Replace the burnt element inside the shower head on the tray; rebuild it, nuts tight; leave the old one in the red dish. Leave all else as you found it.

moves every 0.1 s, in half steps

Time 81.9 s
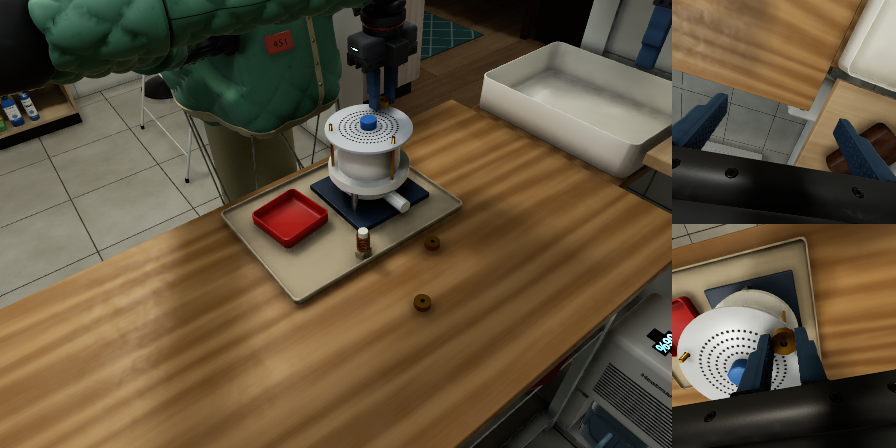C544 R519613444500600500574500567024e410551382 L606575403500600500575500566110e613539529

R498498504501382502500e515548482
R498498504501384502500e514542485
R498498504501412502500
R498498504500456500500
hold
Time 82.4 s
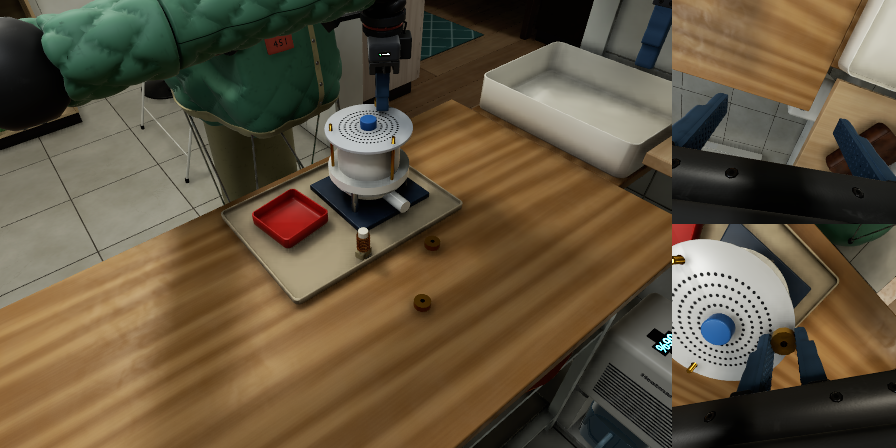C544 R519613444501600500502500600024e411558380 L606575404500600500575500566110e613539529

hold
R498498504499502503513
hold
hold
hold
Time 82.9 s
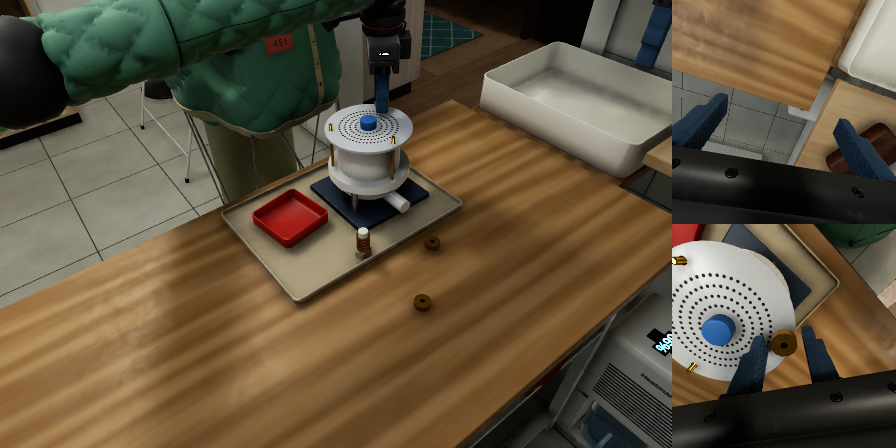C544 R519613444500600500502500600037e412558380 L606575403500600500575500566110e613539529

R502498503500512500500e504510495
R502496503500552500500e503498501
R499496503500592500500e499484505
R499496503500612500500
R500496504500614500500e499472510
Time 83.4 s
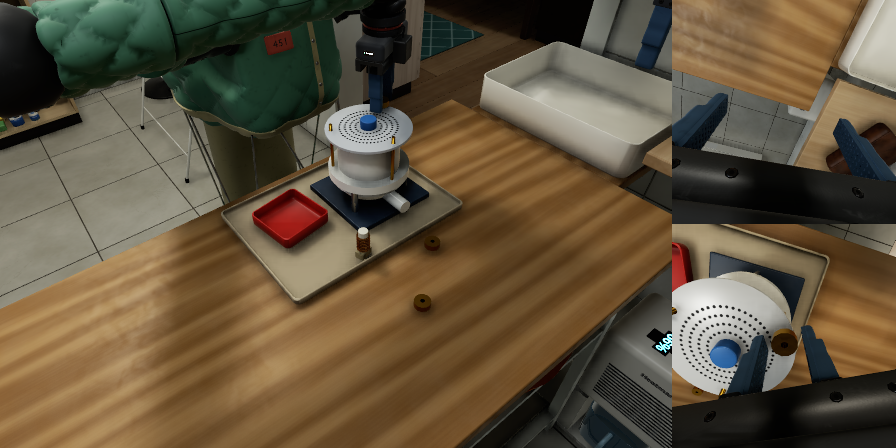C544 R519613444500600500553500585037e411553381 L606575403500600500575500566110e613539529

R500498504500616500500e502474511
R501498502500614500500e502474511
R501496502500614500500e501470513
R499496503498616501500e501470513
R499496503498616501500
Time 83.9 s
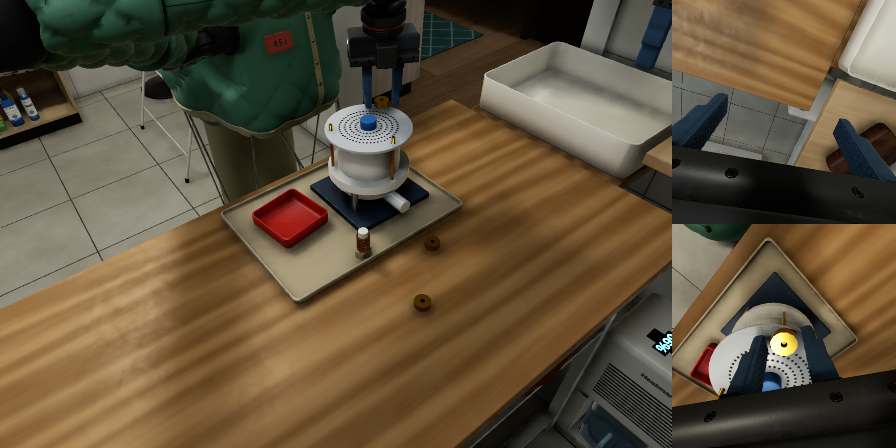C544 R519613444500600500600500496037e409544385 L606575403500600500575500566110e613539529

R499496503500616500500e502468515
R500496504499616498500e502470515
R499498503499618498500
R499498503500616500500e505464520
R500496504500616500500e507464519
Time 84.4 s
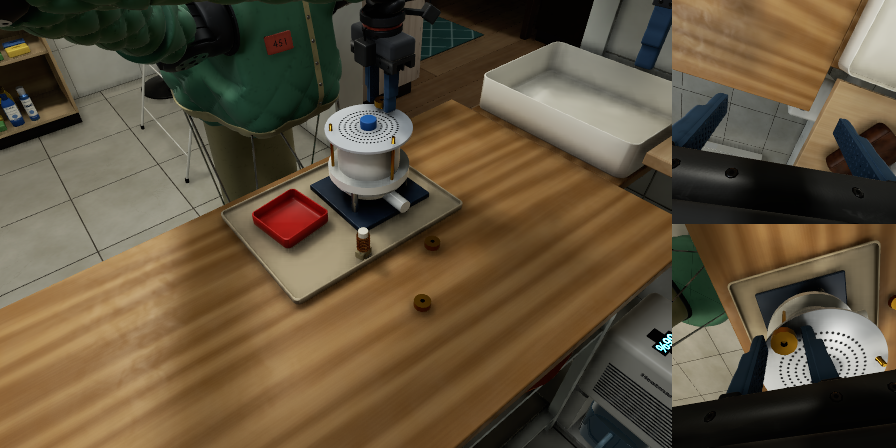C544 R519613444500600500546500411037e408533391 L606575403500600500575500566110e613539529

R502496503500616500500
R501496502500618500500e507460526
R499496503500616500500
R499498503498614501500e510458529
R500496504498614501500
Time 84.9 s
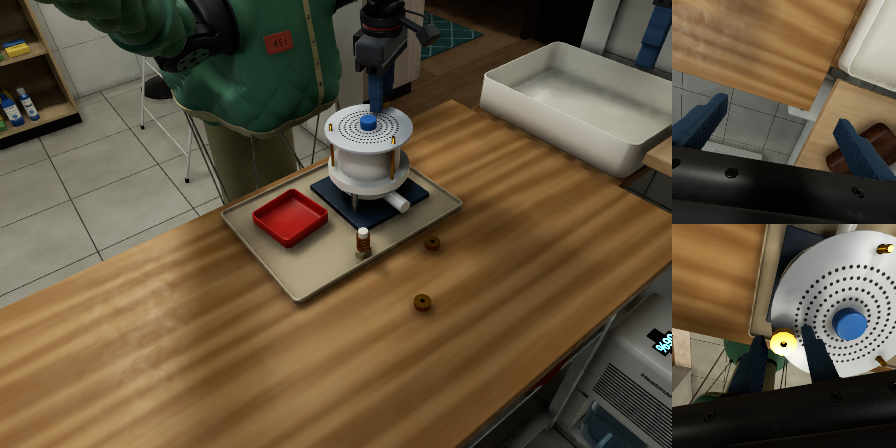C544 R519613444500600500446500416037e407520400 L606575403500600500575500566110e613539529

R502498503500614500500e515454536
R499496503500614500500e514452538
R499496503500604500500e516456537
R499496503498566501500
R499498503498522501500
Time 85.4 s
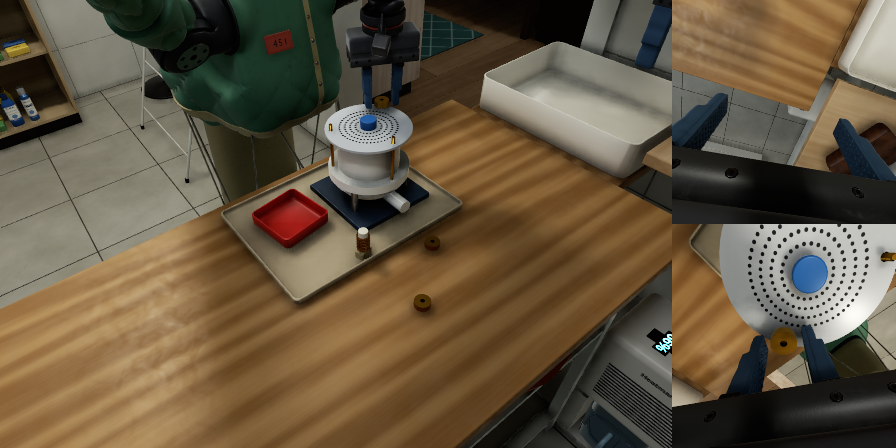C544 R519613445500600500401500490037e408507410 L606574404500600500575500566110e613539529

hold
hold
hold
R499496503500500500477
hold
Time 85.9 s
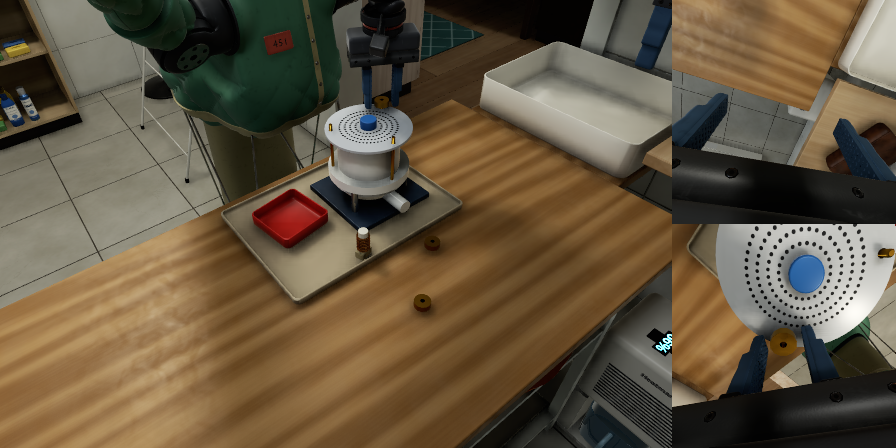C544 R519613444500600500400500492033e408507411 L606575403500600500575500566110e613539529

hold
hold
hold
R499498503500470500500
R499498503500426500500e505550455
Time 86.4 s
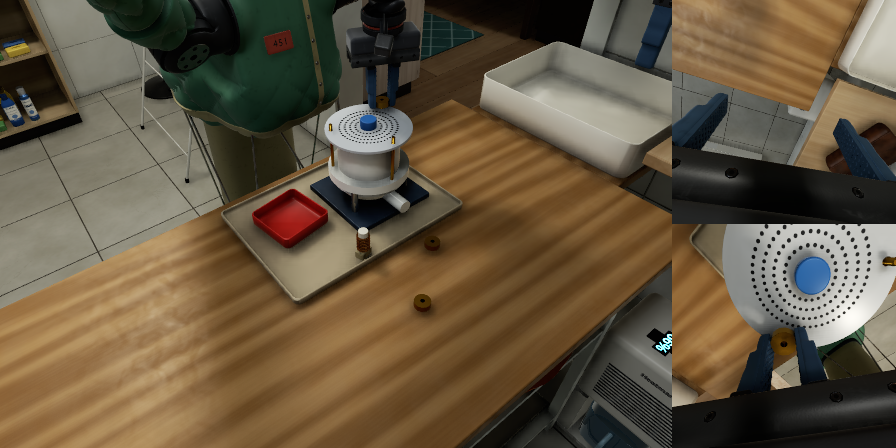C544 R519613444500600500403500477024e408508410 L607575404500600500575500566110e613539529

R499498503500394500500
R499498503500386500500e506566445
R499498503500384500500
R499498503502384499500e506564452
R499498503500384500500e510564454
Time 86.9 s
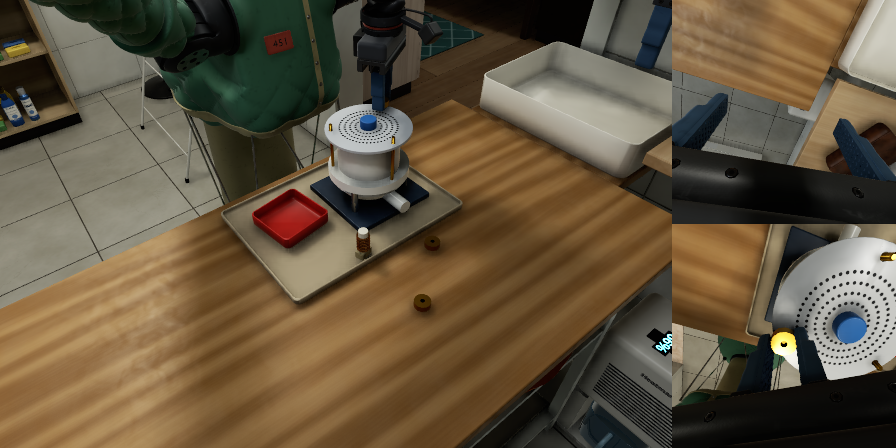C544 R519613444500600500470500405024e407522398 L606575404500600500575500566110e613539529

R499498503500386500500
R500498504500386500500e511558463
R500498504500386500500
R500498504501386502500e513554467
R500498504500384500500
